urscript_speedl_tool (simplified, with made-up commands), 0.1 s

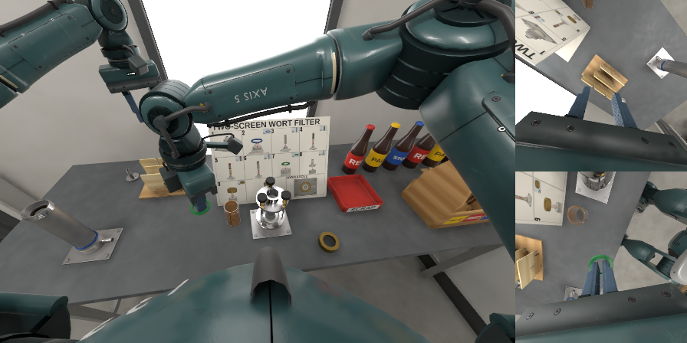R -125 311 216, -5 100 -3, 60 0 -80, 7. L -293 221 445, 0 100 0, -84 0 -54, 40. Base. Head 3 45. Camera 549, 0 70 71, 100 0 0

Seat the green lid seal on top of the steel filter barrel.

right: speedl(in_tool([0.000, 0.000, 0.000, 0.00, 0.00, 0.00]), a=5)
right: rq_move(230)
left: speedl(in_tool([0.000, 0.000, 0.000, 0.00, 0.00, 0.00]), a=5)
left: rq_move(161)
set_base([-0.019, 0.179, -0.07])
set_head([0.00, 0.00])
